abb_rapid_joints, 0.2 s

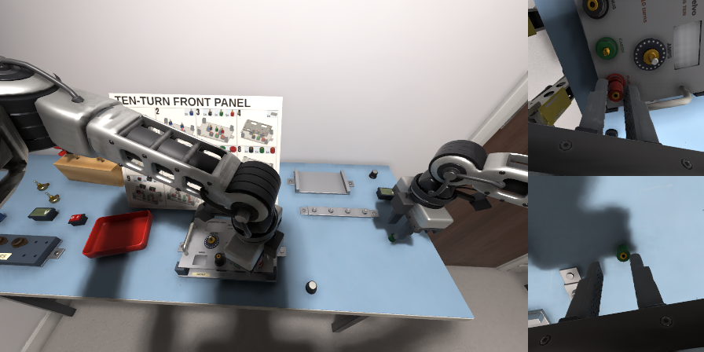R joints 66 72 -83 115 -104 79 -44, 369 -317 43, 1 0 -100, -100 3 -1, 30. L joints 93 16 -109 121 -97 73 168, 287 14 69, 1 0 -100, 88 -47 1, 19. Torso joints 449. Base. Head 0 46. Camera 121 0 473, 70 0 -72, 0 -100 0
T_ROB_R: MoveAbsJ [66.5,72.1,-83.2,115.4,-103.6,78.8,-43.9], vmax, fine, tool0;
T_ROB_R: g_MoveTo 30.3;
T_ROB_L: MoveAbsJ [93.4,15.6,-108.7,121.1,-97.0,73.2,167.7], vmax, fine, tool0;
T_ROB_L: g_MoveTo 19.0;
Set_torso [448.7];
Set_base [0.0,0.0,0.0];
Set_head [0.1,45.7];

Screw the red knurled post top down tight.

T_ROB_L: MoveAbsJ [93.4,15.6,-108.8,121.1,-97.0,73.1,167.4], vmax, fine, tool0;
Set_base [-0.1,0.0,0.0];
